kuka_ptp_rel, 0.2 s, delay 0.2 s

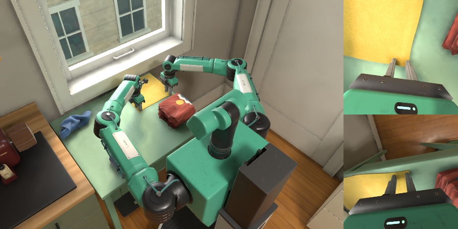R joints 89 42 -97 75 94 -80 -58, 703 -306 776, 0 6 -100, -100 -1 0, 25. L joints 92 -3 -107 51 -74 74 -39, 708 -86 776, -1 -10 -100, -100 0 1, 27. Torso joints 489. Base. Camera -249 470 1912, 51 -44 -74, -64 -77 1

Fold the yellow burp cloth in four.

R: PTP_REL {A1 -0.01, A2 -0.03, A3 0.00, A4 -0.07, A5 0.01, A6 -0.02, A7 -0.03}
R: GRIP(25.2)
L: PTP_REL {A1 -0.02, A2 -0.03, A3 0.01, A4 -0.09, A5 0.01, A6 0.03, A7 -0.06}
L: GRIP(24.5)
